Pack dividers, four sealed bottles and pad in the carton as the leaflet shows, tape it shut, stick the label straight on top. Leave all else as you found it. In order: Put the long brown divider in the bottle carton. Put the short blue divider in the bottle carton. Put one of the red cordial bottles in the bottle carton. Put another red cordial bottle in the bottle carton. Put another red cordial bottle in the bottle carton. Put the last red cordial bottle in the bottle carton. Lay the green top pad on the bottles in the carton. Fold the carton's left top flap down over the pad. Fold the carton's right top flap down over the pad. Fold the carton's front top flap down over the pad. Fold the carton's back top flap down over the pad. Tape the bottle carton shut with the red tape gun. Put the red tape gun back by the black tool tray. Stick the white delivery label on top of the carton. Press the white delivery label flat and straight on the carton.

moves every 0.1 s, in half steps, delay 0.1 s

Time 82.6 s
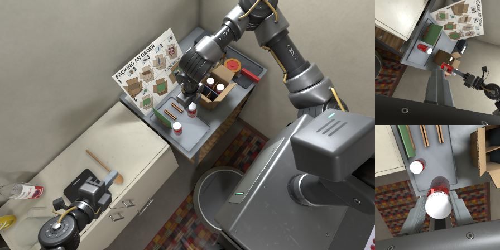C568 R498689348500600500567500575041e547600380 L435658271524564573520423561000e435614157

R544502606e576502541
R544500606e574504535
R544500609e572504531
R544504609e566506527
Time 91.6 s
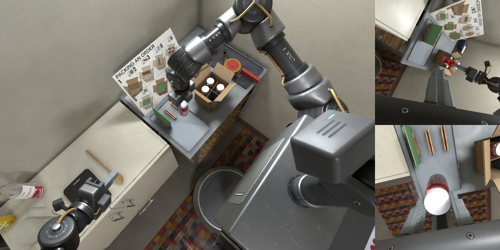C568 R493689352500600500567500575040e545599378 L435658270524564573520423561000e435615157

R585502577e593496556
R584502573e594496549
R585502571e596500545
R586500573e599504539
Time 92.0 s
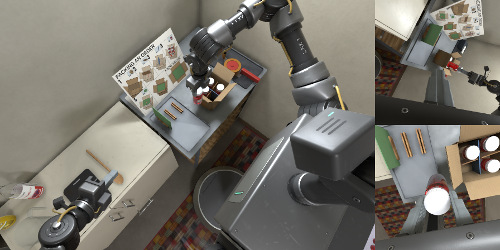C568 R509689366500600500567500575040e559599386 L434658271524564573520423561000e435614158

R585502574e599506533
R584514573e592514529
R573526564e581522526
R547544539e545530519
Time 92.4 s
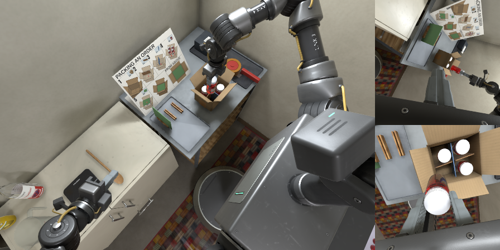C568 R527692382500600500567500575040e583602395 L435658271524564573520423561000e435614158

R519554515e511532512
R501538501500500500500e494520505
R496516498
hold
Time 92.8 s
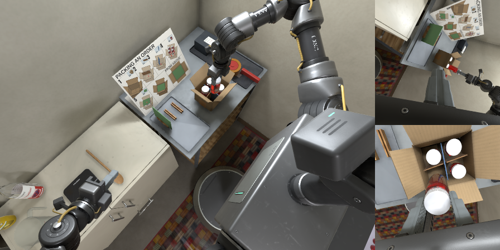C568 R530699384500600500567500575040e585606397 L435658271524564573520423561000e435615158

hold
hold
hold
R499532499
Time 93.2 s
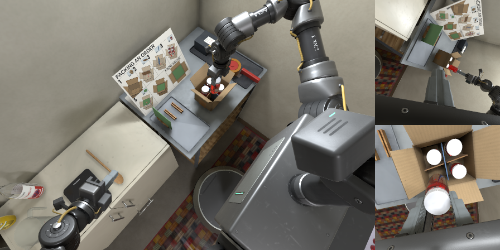C568 R530699384500600500567500575040e584606397 L435658271524564573520423561000e435614158

R499566499
R501590499
R500590500
R500592500
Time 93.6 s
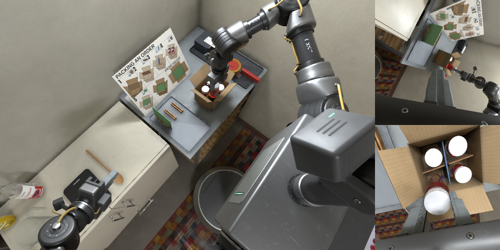C568 R530712383500600500567500575040e582613398 L434658271524564573520423561000e435614158

R500590500e484568506
R501584499e488566505
R500576497
R500558500
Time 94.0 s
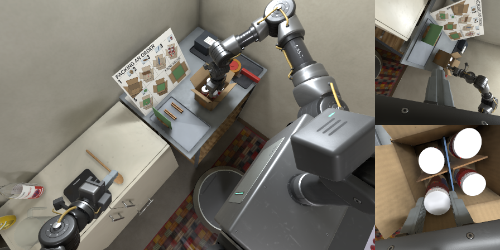C568 R530730383500600500567500575040e579627400 L435658271524564573520423561000e435614158

R503540500
R503518500
R500506500501500499512
hold
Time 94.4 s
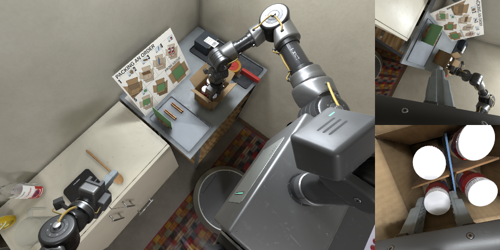C568 R530737384500600500567500575040e577633400 L435658271524564573520423561000e435614158

R499502499500500500500
hold
hold
hold
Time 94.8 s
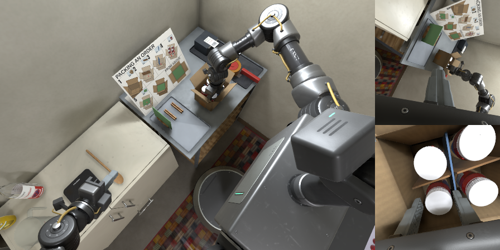C568 R530737383500600500567500575052e577633400 L435658271524564573520423561000e435614158

R501472499
R501440499
R500412500
R496406498500500500497
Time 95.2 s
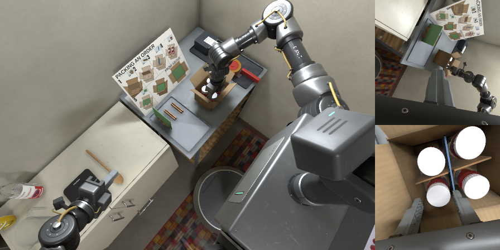C568 R530729383500600500567500575052e578629400 L435658271524564573520423561000e435614158

R471412489
R444430478e453448481
R418460467500500497495e419466474
R402486462500500497494e404486469
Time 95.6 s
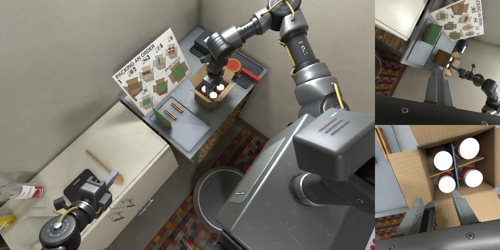C568 R520711380500600500567500575046e572617397 L435658271524564573520423561000e435615158

R395500458e399498465
R394502459499500501496e401500458
R397500459
R397498459501500501497
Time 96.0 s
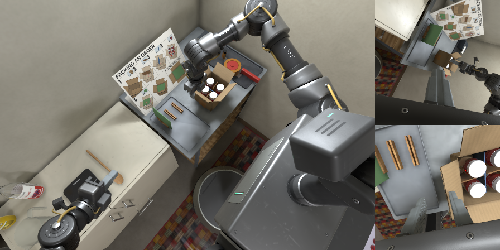C568 R501711372500600500567500575039e556616391 L434658271524564573520423561000e435614158

R395498458
R395500458500500500496
R397502459
R398504461
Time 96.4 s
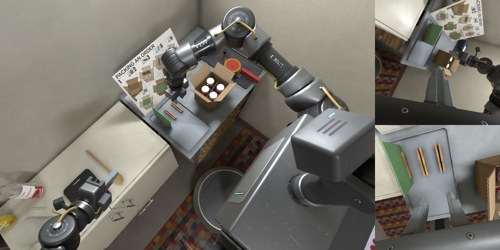C568 R477711363501600500567500574032e533619375 L434658271524564573520423561000e435614158

R402520462
R415538467
R436552475
R458552484501500501497
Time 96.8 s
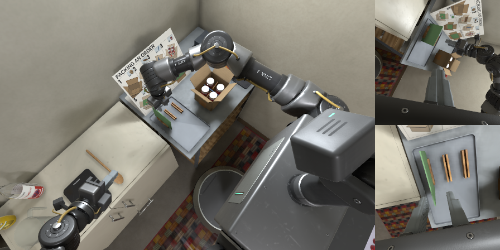C568 R461715356501600499567500574032e520623362 L435658270524564573520423561000e435614158

R482534495500500503497
R496516501500500503497
hold
hold
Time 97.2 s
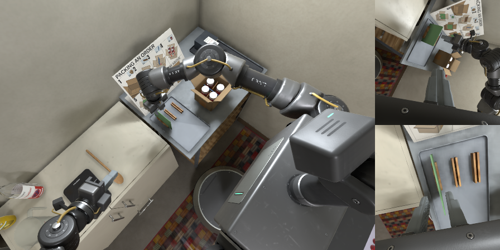C568 R458721355500600500567500575029e516630356 L435658271524564573520423561000e435614158

hold
hold
hold
hold
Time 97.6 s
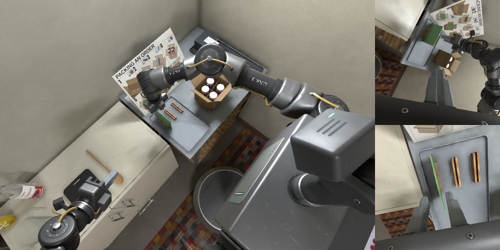C568 R457721355500600500567500575029e516630356 L434658270524564573520423561000e435614158

hold
R501520499501502499500
R500540497
R497552497
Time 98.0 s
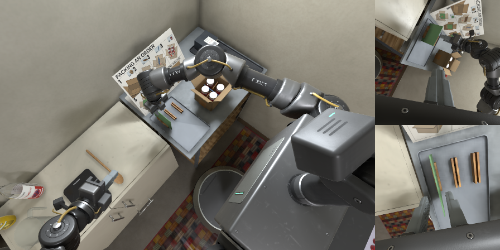C568 R458724355500600500567500574029e515632355 L435658271524564573520423561000e435614158

R497548500
R501544501
R501534501
R501522501
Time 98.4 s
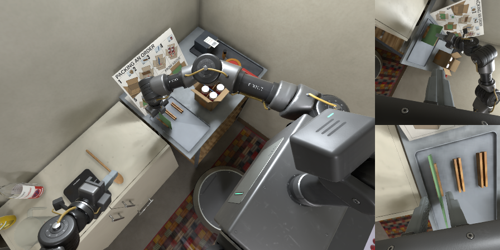C568 R457733355500600500567500574029e514639353 L434658271524564573520423561000e435614158

hold
hold
R500500500500500500495
hold
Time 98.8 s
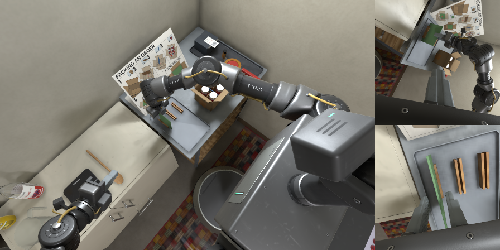C568 R457734355500600500567500574029e514639353 L435658271524564573520423561000e435614158

hold
R500502500500500500495
hold
R501502499500500500495
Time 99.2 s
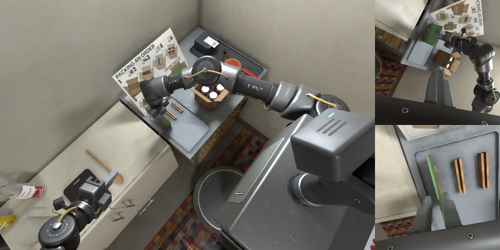C568 R457734355500600500567500574019e514639352 L435658271524564573520423561000e435614158

hold
R500502500500500500496
hold
R500502500500500500497
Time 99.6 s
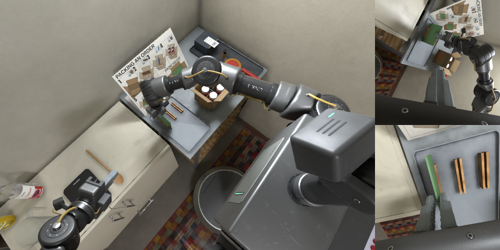C568 R457734355500600500567500574010e514639352 L435658271524564573520423561000e435614158

hold
R501502501500500500497
hold
hold
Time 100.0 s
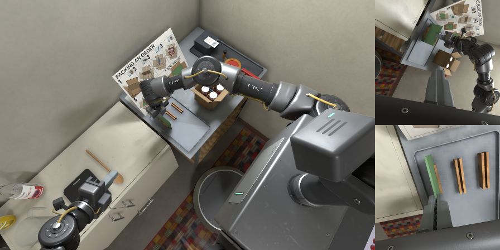C568 R457734355500600500567500574002e514639352 L435658271524564573520423561000e435614158

R500472500
R500442500500504503500
R502420496500516508505
R506422492498530515500e540438558
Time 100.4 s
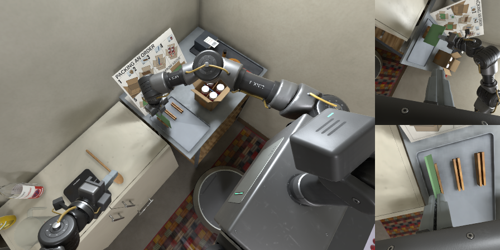C568 R457726355499600500569501573002e515635354 L434658271524564573520423561000e435614158

R507430490496542520500
R510442490495548524500
R507450490495550524500
R507450490493552525500
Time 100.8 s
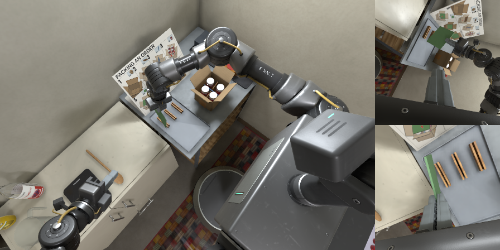C568 R459712353484599501586513549002e524625367 L435658271524564573520423561000e435615158

R507450490495552524500
R507450490496552525500
R507450490495552524500
R509450492495552524500
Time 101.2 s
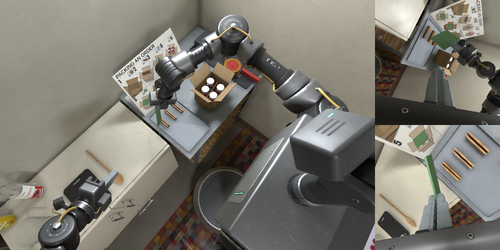C568 R460700350466594508594533510002e534622376 L435658271524564573520423561000e435615158

R510450493495552524500e513466505
R510454493496550523500e505450493
R509460495496542520500e499452487
R506472495497532514500e498462486
